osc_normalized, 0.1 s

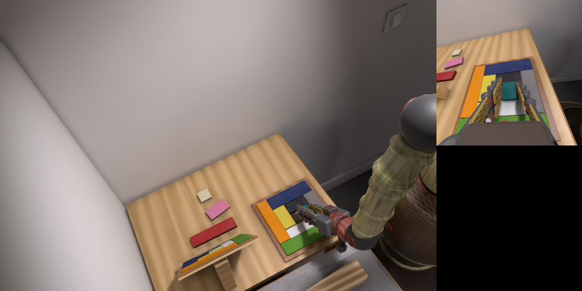R 448 -109 54, 19 -73 -66, -98 -12 -15, 33. Base. Camera 760 414 1239, -8 -61 -79, -94 31 -14

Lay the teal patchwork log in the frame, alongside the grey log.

[0.003, -0.009, -0.003, 0.098, 0.000, -0.014, 0.62, 0.000, 0.000, 0.000]
